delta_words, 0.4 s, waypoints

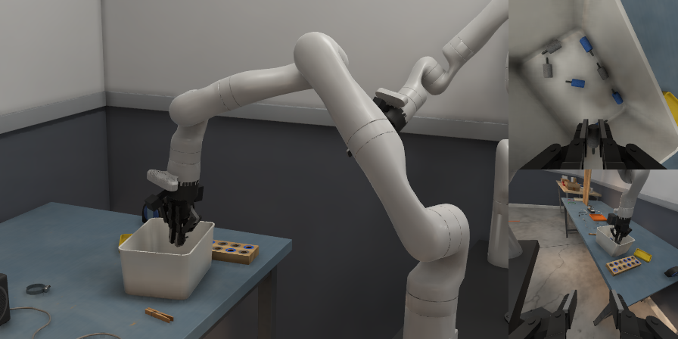R 273 421 1769, -65 56 -51, -69 -15 71, 45. L -175 583 1598, -12 99 9, -71 -15 69, 14. Camera 680, 0 26 97, 100 -1 0

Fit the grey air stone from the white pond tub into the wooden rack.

R left 44 up 12 near 38 tipnear 8 cw 13 tipright 9 close 18 L right 33 up 44 away 13 tipaway 7 ccw 5 tipright 5 close 9
